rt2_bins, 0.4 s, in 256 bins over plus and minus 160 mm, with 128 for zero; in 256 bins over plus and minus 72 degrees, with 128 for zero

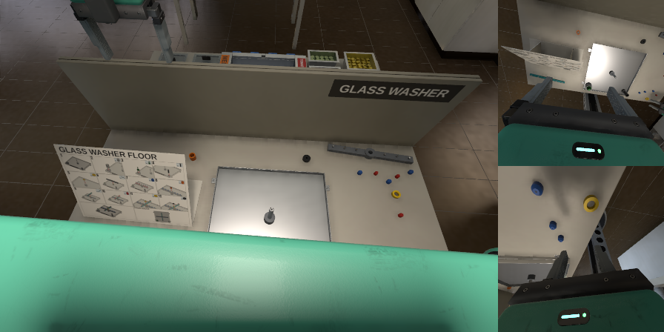R 184 -483 106, -19 46 -87, -92 -38 0, 54. L 506 247 584, 0 0 -100, 0 -100 0, 110. Base. Head 4 60. Camera 121 4 852, 50 4 -87, 8 -100 0

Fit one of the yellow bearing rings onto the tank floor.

0 123 77 102 128 128 139 130 128 127 128 128 128 128 0 128 128 128 128 128
